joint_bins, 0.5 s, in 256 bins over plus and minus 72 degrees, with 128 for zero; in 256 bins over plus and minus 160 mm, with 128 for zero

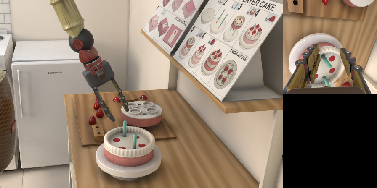R joints 3 0 56 100 10 -3 -120, 574 -25 1056, 44 -3 -90, 86 30 42, 48. Torso joints 421. Base. Camera 551 -1205 1611, 8 92 -38, 100 -7 4

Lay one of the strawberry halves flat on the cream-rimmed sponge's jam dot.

123 150 101 134 112 139 160 93 128 128 128 128
